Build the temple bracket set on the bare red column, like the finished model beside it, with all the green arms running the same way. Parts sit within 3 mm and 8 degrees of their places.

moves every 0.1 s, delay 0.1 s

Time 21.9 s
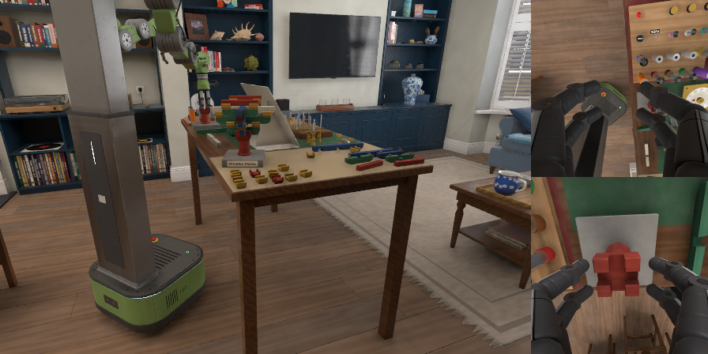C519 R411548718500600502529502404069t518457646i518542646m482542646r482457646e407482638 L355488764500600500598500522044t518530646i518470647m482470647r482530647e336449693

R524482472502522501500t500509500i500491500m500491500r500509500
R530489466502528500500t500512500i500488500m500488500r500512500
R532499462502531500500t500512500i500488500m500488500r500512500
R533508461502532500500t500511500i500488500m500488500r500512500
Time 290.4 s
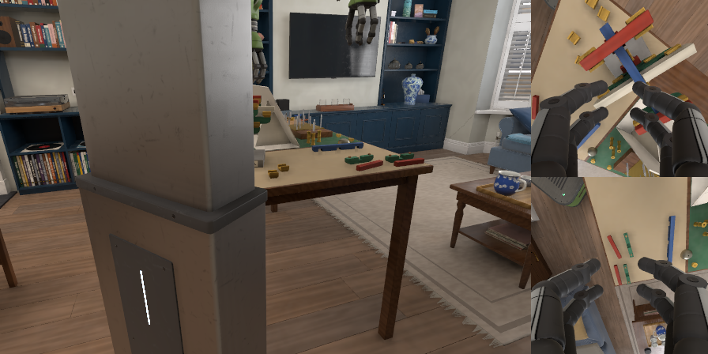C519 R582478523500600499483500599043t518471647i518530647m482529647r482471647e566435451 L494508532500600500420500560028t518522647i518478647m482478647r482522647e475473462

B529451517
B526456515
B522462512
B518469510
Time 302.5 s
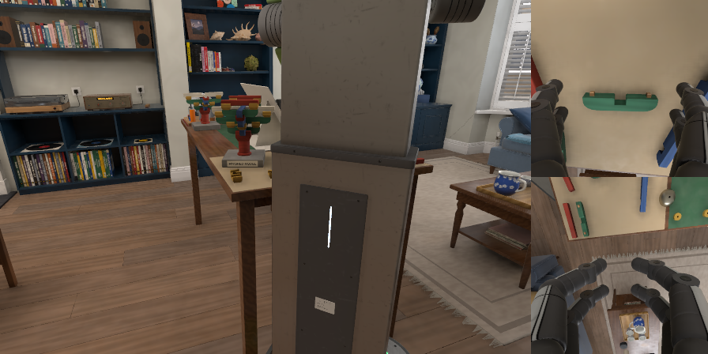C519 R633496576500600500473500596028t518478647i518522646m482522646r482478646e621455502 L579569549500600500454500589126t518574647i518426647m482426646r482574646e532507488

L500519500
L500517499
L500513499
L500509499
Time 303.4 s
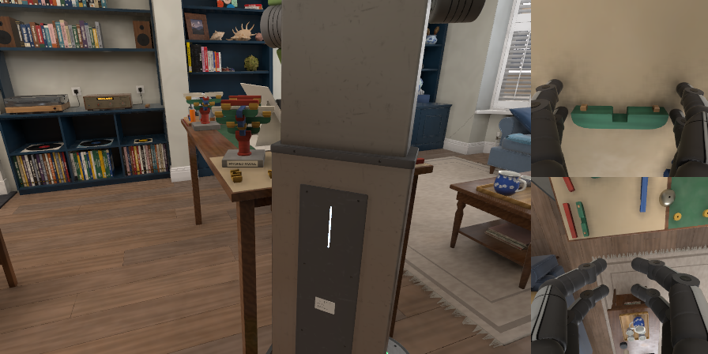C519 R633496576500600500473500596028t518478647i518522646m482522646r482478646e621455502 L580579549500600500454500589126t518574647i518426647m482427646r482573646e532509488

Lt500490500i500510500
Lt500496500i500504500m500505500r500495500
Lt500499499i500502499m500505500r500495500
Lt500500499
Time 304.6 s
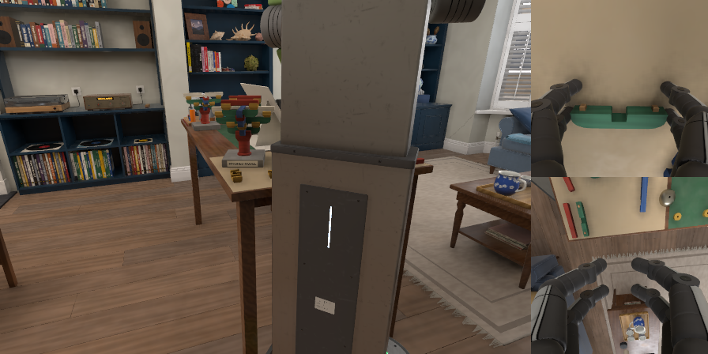C519 R634496576500600500473500596028t518478647i518522646m482522646r482478646e621455502 L580579549500600500454500589094t518557649i518448649m482434646r482566647e532508489

L499491499i500483496
L500480499500501500500i500494498m500504501r500496500
L500471499500504500500i500500499
L500467499500510500500i500503501m500505501r500495501
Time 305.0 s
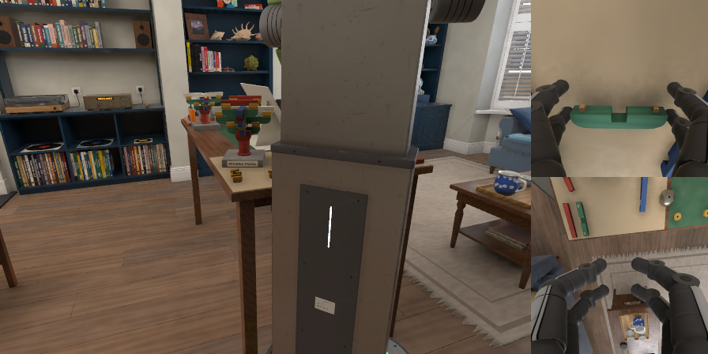C519 R633496576500600500473500596028t518478647i518522646m482522646r482478646e621455502 L579572549500600500457500590114t518564647i518434646m482433646r482566646e531507488

L500472499500520500500
L500480499500529500500m500506502r500495502
L500488499500533501500r500494502
L501493499500534501500m500507502r500493502
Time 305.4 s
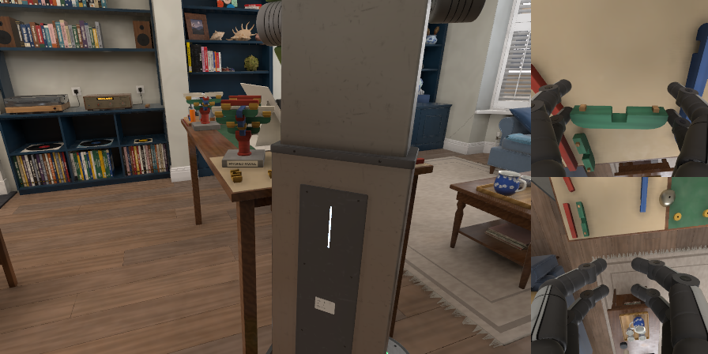C519 R633496576500600500473500596028t518478647i518522646m482522646r482478646e621455502 L579562549500600501494499600113t518564647i518436647m482434646r482566646e532504488

L500497499500534500500
L500499499500533502500r500493502
L501499498504530509500m500508502r500492502
L502499497509526516500
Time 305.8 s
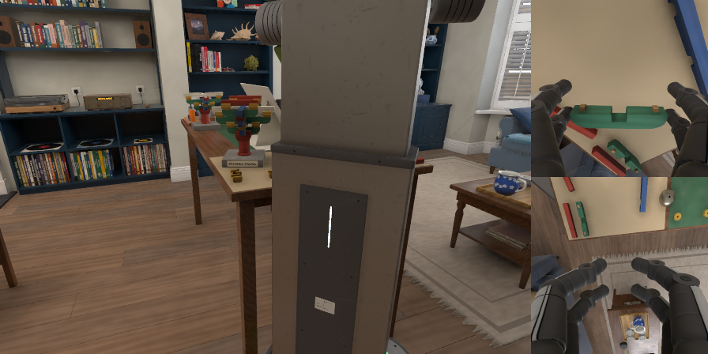C519 R633496576500600500473500596028t518478647i518522646m482522646r482478646e621455502 L579562549495600503542499591112t518564647i518436647m482434646r482566646e532503488

L502500497511524520500m500509502
L502500497513522521500r500491502
L502500497516519522500
L502501496520516522500m500510501r500490502
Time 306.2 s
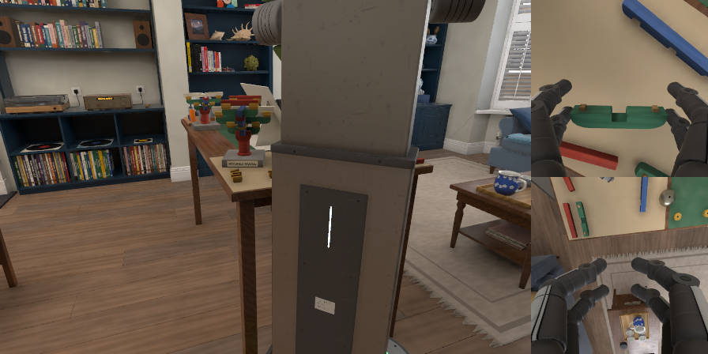C519 R634496576500600500473500596028t518478647i518522646m482522646r482478646e621455502 L580562549470591529569499572112t518564647i518436647m482434646r482566646e535502486

L501502496522513522500
L500504496522510522500m500510501
L501507497524505522500m500511502r500489502
L501510498525502521500
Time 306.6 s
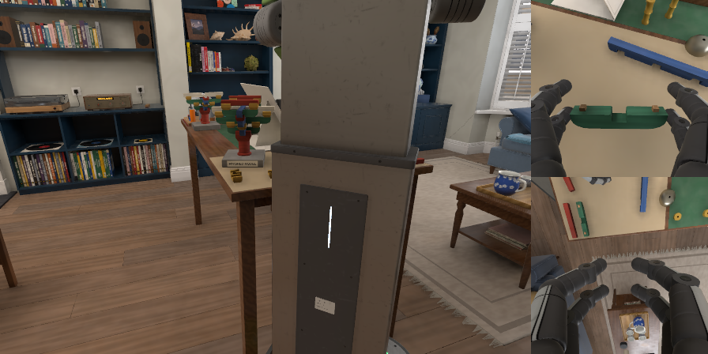C519 R633496576500600500473500596028t518478647i518522646m482522646r482478646e621455502 L579563549452562562579501561112t518564647i518436647m482434646r482566646e540504483

L502511498523501518500
L501512499518500515500m500512503r500488502
L500514499511500509500
L499516499r500487502
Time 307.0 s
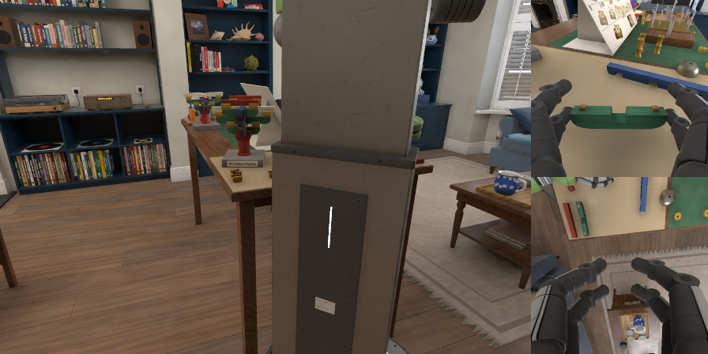C519 R634496576500600500473500596028t518478647i518522646m482522646r482478646e621455502 L580567549442532575580500561112t518564647i518436647m482434646r482566646e552505484

L498515499m500513503
L498511499
L499506499m500514503
Lm500515502r500487501
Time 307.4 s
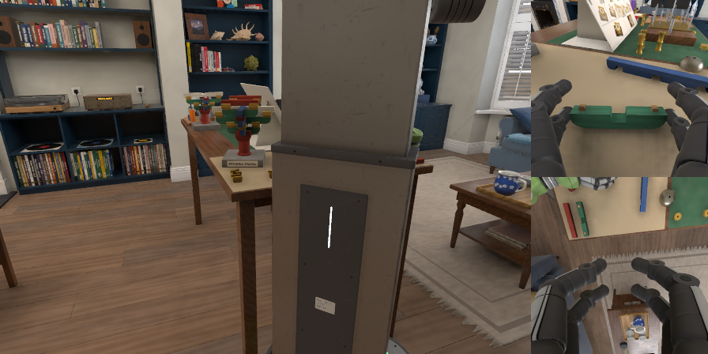C519 R634496576500600500473500596028t518478647i518522646m482522646r482478646e621455502 L580573549442530576580500561112t518564647i518436647m482434646r482565646e558505485

hold
hold
Lm500516502r500486502
L499499499
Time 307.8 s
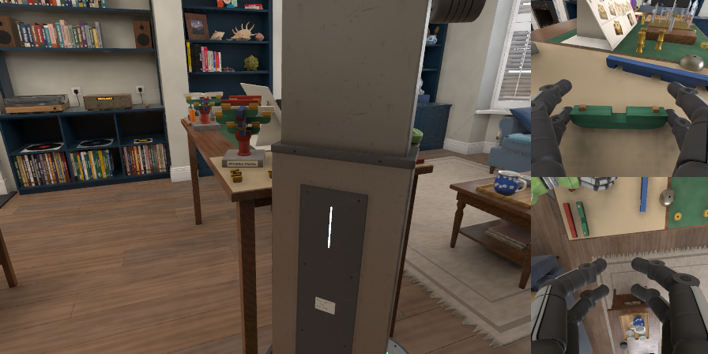C519 R634496576500600500473500596028t518478647i518522646m482522646r482478646e621455502 L580573549442531576580500560112t518564647i518436647m482434646r482566645e558505486

Lt500504500i500496500m500511504r500490504
Lt500508500i500490500m500505505r500496505
Lt500508500m500503505r500498506
Lt500506500m500502504r500499504
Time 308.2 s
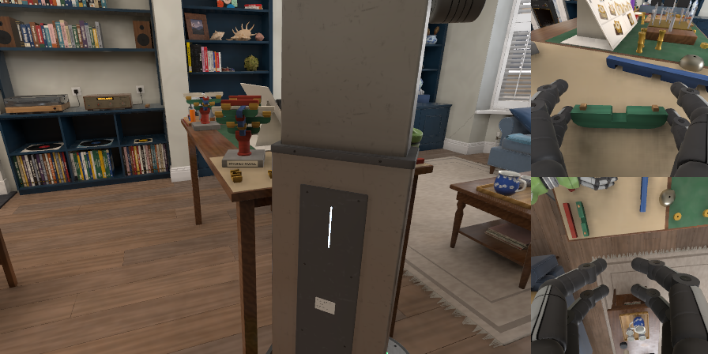C519 R634496576500600500473500596028t518478647i518522646m482522646r482478646e621455502 L580573549442531576580500560125t518570647i518429647m482434648r482567648e558505485

Lm500501502r500499502
Lm500499501r500499501
L500497498m500499500r500501500
L502489495m500498499
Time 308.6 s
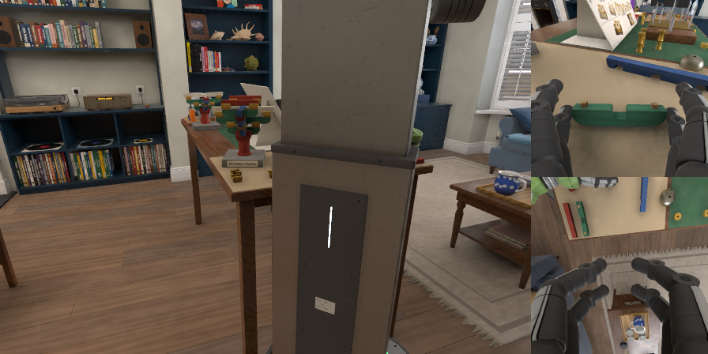C519 R634496576500600500473500596028t518478647i518522646m482522646r482478646e621455502 L580573549442531576580500561126t518574647i518426647m482431650r482569650e558505485

L504482494498500498500m500497499r500502499
L503482495491500492500m500495498r500504498
L499487498483499487500m500496498r500504498
L495492503478499482500m500497498r500503498
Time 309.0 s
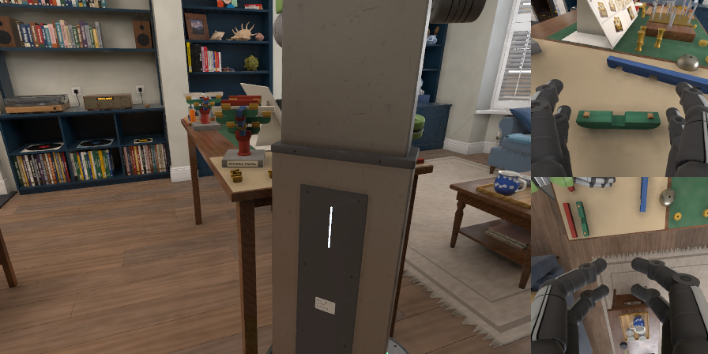C519 R634496576500600500473500596028t518478647i518522646m482522646r482478646e621455502 L581567547446547570579501561126t518574647i518426647m482428648r482572648e547505483

L494495506475500479500
L494496506473500477500m500499499r500501499
L495497506473500477500
L495498506473500477500
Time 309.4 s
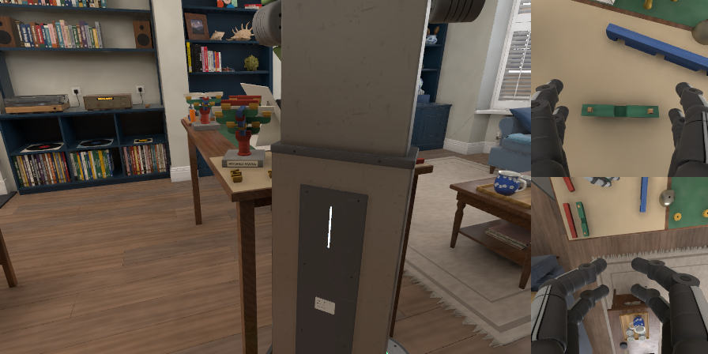C519 R633496576500600500473500596028t518478647i518522646m482522646r482478646e621455502 L579566549467585542580501561126t518574647i518426647m482426647r482574647e534504483

Re500501501 L495498506474500478500e492492508
L495498505477500480500
L496499504481500484500
L497499503486500488500
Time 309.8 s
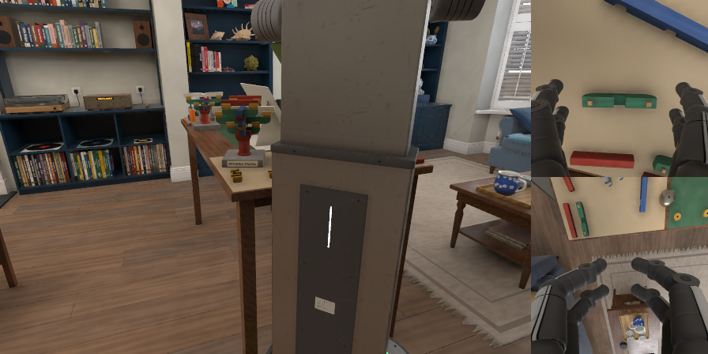C519 R633496576500600500473500596028t518478647i518522646m482522646r482478646e621455502 L578566551493599508580500560126t518574647i518426647m482426647r482574647e532501487

L498499501491500492500
hold
L500499499
hold
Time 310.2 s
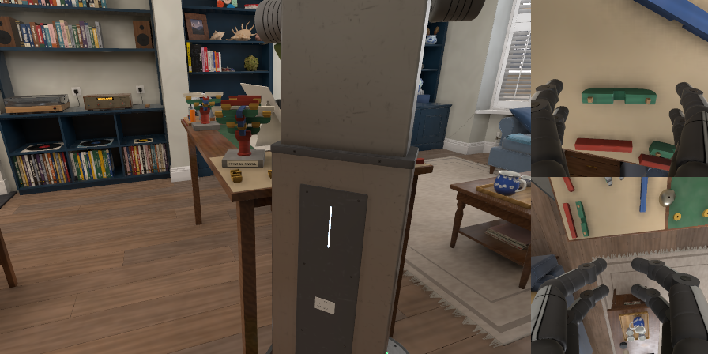C519 R633496576500600500473500596028t518478647i518522646m482522646r482478646e621455502 L578566551500600500580500560126t518574647i518426647m482426647r482574647e531501489

hold
R512499495500502500500 L508495497500493500500t500496500i500504500m500504500r500496500
R526499491500505500500 L518490495500486500500t500491500i500510500m500509500r500491500
R541500487500508500500 L529488493500479500500t500489500i500511500m500511500r500489500
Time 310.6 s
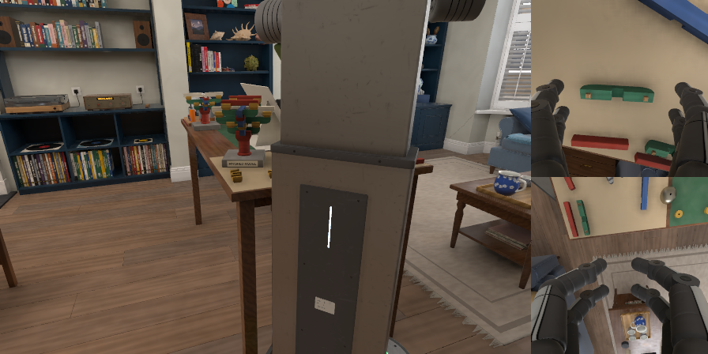C519 R639496574500600500477500597028t518478647i518522646m482522646r482478646e624456501 L581564550500600500573500568124t518570647i518430647m482430647r482570647e533501490

R551500484500510500500 L538489491500474500500t500490499i500511499m500510499r500489499
R557499482500512500500 L543493490500471500500t500492499i500510499m500510499r500490499
R557499482500512500500 L545498489499469500500t500494500i500511500m500511500r500489500
R550499483500511500500 L546501489500468500500t500495500i500512500m500512500r500488500
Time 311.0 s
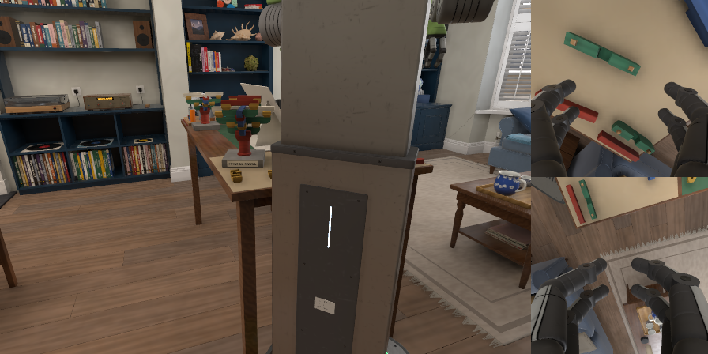C519 R662496567500600500493500600028t518478647i518522646m482522646r482478646e635456497 L599562546500600500539500592098t518558647i518444646m482444647r482556646e542500494

R542499486500509500500 L545503490500467500500t500494500i500513500m500512500r500488500
R530499490500506499500e516494496 L542507490500468499500t500493500i500512500m500512500r500488500
R520499492500504499500e511495498 L539510491500469499500t500492500i500512500m500512500r500488500e528496510
R509499495 L533510492500473499500t500492500i500512500m500512500r500488500
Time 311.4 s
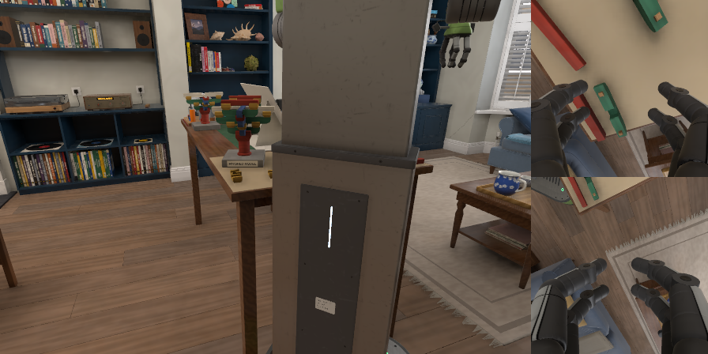C519 R676496562500600500503500600028t518478647i518522646m482522646r482478646e642455495 L618565541499600500492500600076t518550647i518458647m482458647r482542647e554499498

L528508494500478499500t500491500i500512500m500512500r500488500
L519508495500484499500t500491500i500512500m500512500r500488500
L512505496500489499500t500491500i500512500m500512500r500488500
L505503498500494499500t500488500i500505500m500507500r500494500
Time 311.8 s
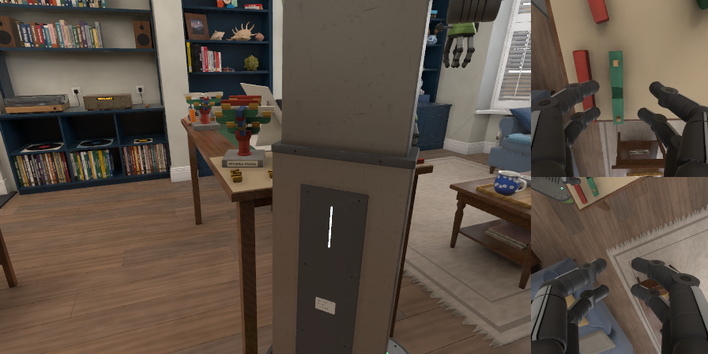C519 R677496561500600500504500600028t518478647i518522646m482522646r482478646e643455495 L627568539499600500468500595055t518541647i518470647m482470647r482530647e561497499

Lt500488500i500505500m500505500r500495500
Lt500488500i500503500m500504500r500496500
Lt500499499m500503499
L499499499t500495498i500511497m500511497r500489497
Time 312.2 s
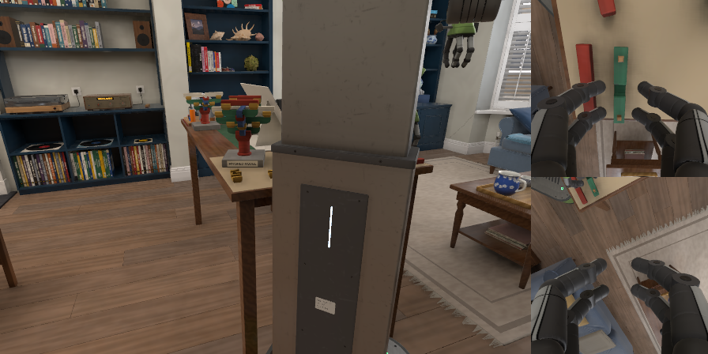C519 R677496561500600500504500600028t518478647i518522646m482522646r482478646e643455495 L628569539500600499465500594034t518527647i518477647m482477647r482523647e562497499

Lt500495500i500501500m500501500r500499500
R498498500 Lt500494499i500505498m500505499r500495498
R497498500 L498499499t500501501i500496501m500496501r500504501
Lt500501501i500498501m500498501
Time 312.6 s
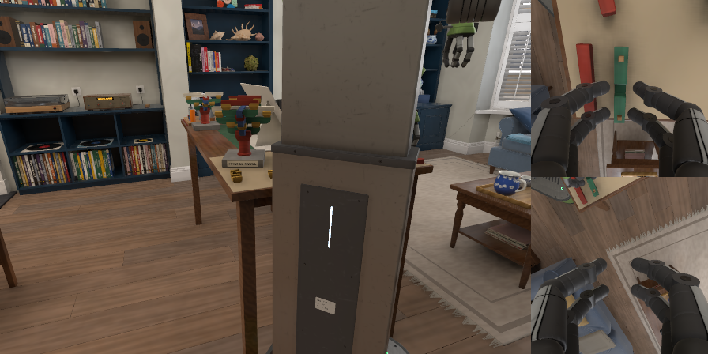C519 R677496562500600500504500600028t518478647i518522646m482522646r482478646e643455495 L628569539500600499465500594025t518522646i518481645m482481646r482518645e562497499

Lt500499501i500497501m500496501
Li500498501m500498501r500502501
hold
L499503500
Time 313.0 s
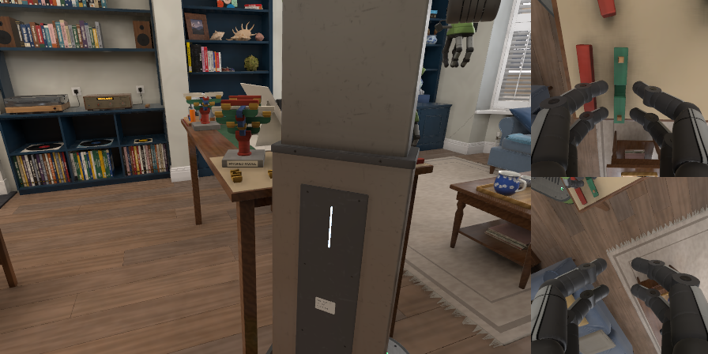C519 R677496562500600500504500600028t518478647i518522646m482522646r482478646e642455495 L628569539500600499465500594028t518522647i518479646m482478647r482521646e562497499

L498509500
L498513499501499500500
L498513499
L499511499
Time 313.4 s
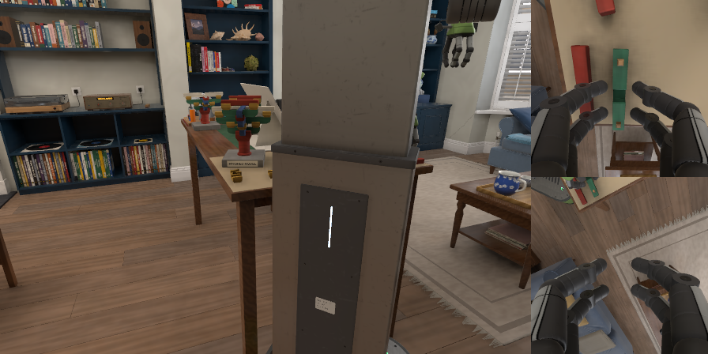C519 R677496562500600500504500600028t518478647i518522646m482522646r482478646e642455495 L628574539500600500465500594028t518522647i518478647m482478647r482522647e562498499

L498509499
L499505500
L499501500
hold
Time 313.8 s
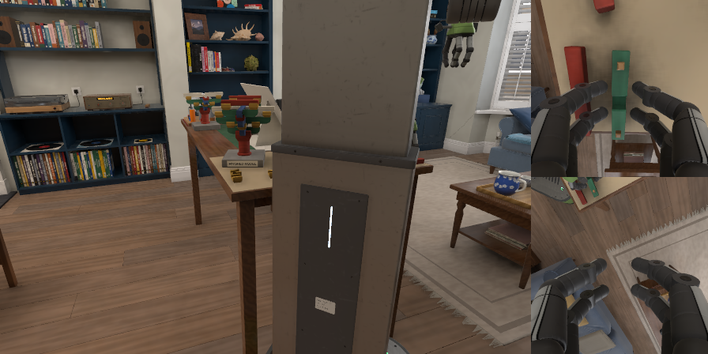C519 R677496562500600500504500600028t518478647i518522646m482522646r482478646e642455495 L627577539500600500465500594028t518522647i518478647m482478647r482522647e562498500

hold
Lt500495500i500505500m500506500r500495500
hold
Lt500495500i500505500r500495500
Lt500495500i500506500m500505500r500495500
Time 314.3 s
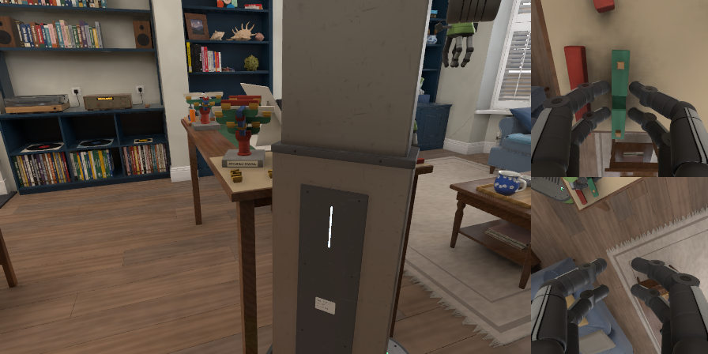C519 R677496562500600500504500600028t518478647i518522646m482522646r482478646e642455495 L627576539500600500465500594019t518517647i518482647m482483647r482518647e562498500

Lt500497499i500505498m500505498r500495498
Lt500493497i500510496m500510496r500490496
Lt500490496i500515494m500515494r500485494
Lt500490496
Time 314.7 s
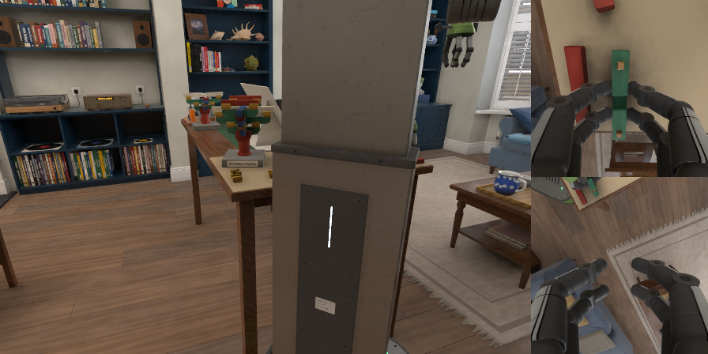C519 R677496562500600500504500600028t518478647i518522646m482522646r482478646e642455495 L627577539500600500465500594014t518515646i518485646m482485646r482515646e562498500

hold
hold
L499490501500501500500
L498480503500502500500
L498468509500504500500
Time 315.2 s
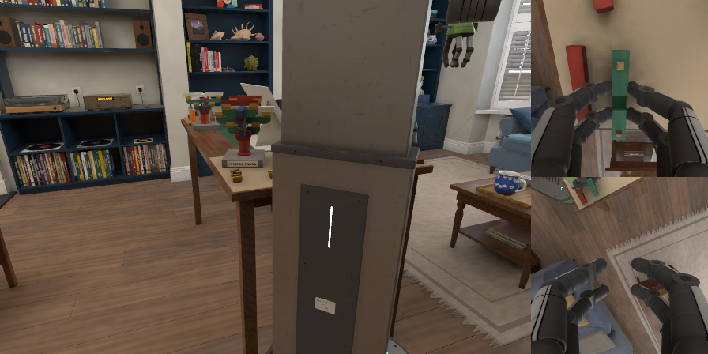C519 R677496562500600500504500600028t518478647i518522646m482522646r482478646e642455495 L628572540500600500466500594013t518514646i518485646m482486646r482515646e562498500

L497460515500506500500
R498499499 L497453522500508500500
L495451526500509500500
L496449528500510500500
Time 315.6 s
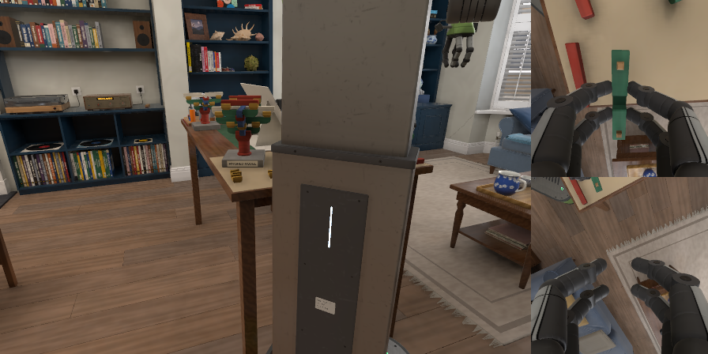C519 R677496562500600500504500600028t518478647i518522646m482522646r482478646e642455495 L627554548501600500477500597013t518514646i518485646m482486646r482515646e563492504

L496449528500511501500
L496448528500511501500
L496449527500510500500
L496449528500510500500
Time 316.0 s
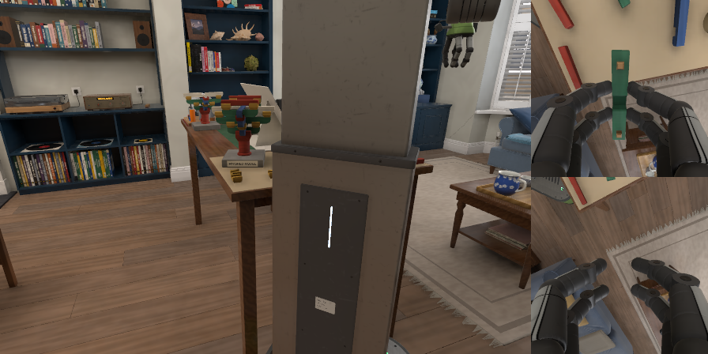C519 R677496562500600500504500600028t518478647i518522646m482522646r482478646e642455495 L626532561501600500492500600013t518514646i518485646m482486646r482515646e566480512

L496450528500511501500
L496450528500511500500
L496451527501510500500
L496457523501509500500
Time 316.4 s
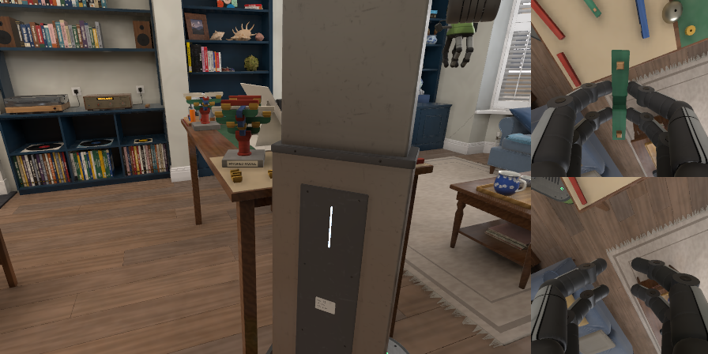C519 R677496562500600500504500600028t518478647i518522646m482522646r482478646e642455495 L625511573500600500508500600013t518514646i518485646m482486646r482515646e570464521

L496464519500508500500
L497473514500506500500
L497481509
L498490503501502500500
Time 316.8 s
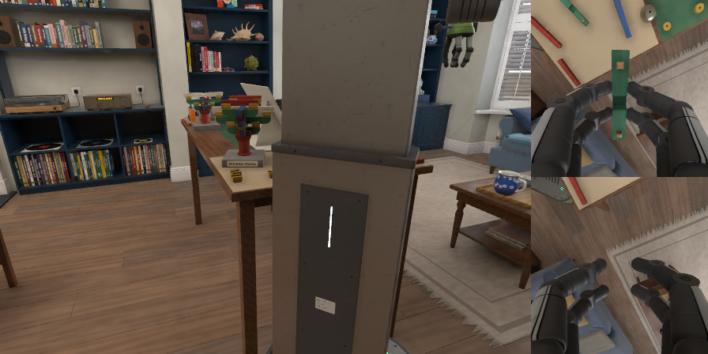C519 R677496562500600500504500600028t518478647i518522646m482522646r482478646e642455495 L625499580500600500517500599013t518514646i518485646m482486646r482515646e571454525

hold
L499499499500500500500
hold
hold
